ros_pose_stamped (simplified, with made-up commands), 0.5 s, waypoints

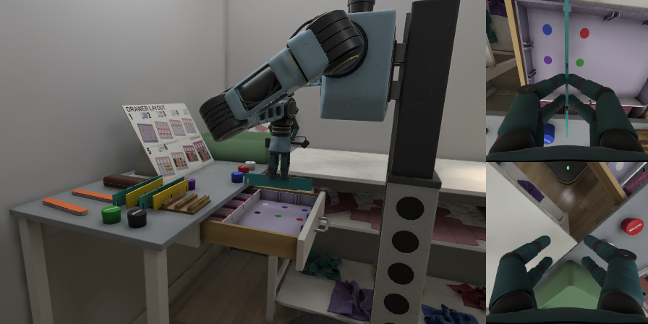R 341 -314 219, 0 0 -100, 66 75 0, 46, tips 19 -31 131, 19 32 131, -19 31 131, -19 -31 131. L 263 -47 128, 0 1 -100, -15 99 1, 0, tips 19 6 130, 19 -7 130, -19 -7 130, -19 7 130. Base. Camera -50 875 384, 42 -88 -21, -90 -44 2
right_pose: {position: {x: 0.3415, y: -0.3144, z: 0.2193}, orientation: {x: -0.354, y: -0.935, z: 0.001, w: 0.000}}
right_gripper: {position: 0.0463}
right_thumb: {thumb_x: 0.0186, thumb_y: -0.0309, thumb_z: 0.1312}
right_index: {index_x: 0.0186, index_y: 0.0316, index_z: 0.1313}
right_middle: {middle_x: -0.0186, middle_y: 0.0314, middle_z: 0.1312}
right_ring: {ring_x: -0.0186, ring_y: -0.0313, ring_z: 0.1313}
left_pose: {position: {x: 0.2630, y: -0.0472, z: 0.1281}, orientation: {x: -0.076, y: 0.997, z: 0.004, w: 0.002}}
left_gripper: {position: 0.0000}
left_thumb: {thumb_x: 0.0186, thumb_y: 0.0062, thumb_z: 0.1298}
left_index: {index_x: 0.0186, index_y: -0.0069, index_z: 0.1303}
left_middle: {middle_x: -0.0186, middle_y: -0.0065, middle_z: 0.1302}
left_ring: {ring_x: -0.0186, ring_y: 0.0067, ring_z: 0.1300}
base: {forward: 0.0000, left: 0.0000, turn_left: 0.000}

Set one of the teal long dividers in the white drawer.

right_pose: {position: {x: 0.3416, y: -0.3135, z: 0.2195}, orientation: {x: -0.354, y: -0.935, z: 0.001, w: 0.000}}
right_thumb: {thumb_x: 0.0186, thumb_y: -0.0309, thumb_z: 0.1310}
right_index: {index_x: 0.0186, index_y: 0.0317, index_z: 0.1313}
right_middle: {middle_x: -0.0186, middle_y: 0.0315, middle_z: 0.1311}
right_ring: {ring_x: -0.0186, ring_y: -0.0315, ring_z: 0.1312}
left_pose: {position: {x: 0.2564, y: -0.0577, z: 0.0921}, orientation: {x: -0.040, y: 0.999, z: -0.001, w: -0.002}}
left_thumb: {thumb_x: 0.0186, thumb_y: -0.0187, thumb_z: 0.1133}
left_index: {index_x: 0.0186, index_y: 0.0300, index_z: 0.1003}
left_middle: {middle_x: -0.0186, middle_y: 0.0303, middle_z: 0.1013}
left_ring: {ring_x: -0.0186, ring_y: -0.0291, ring_z: 0.1020}
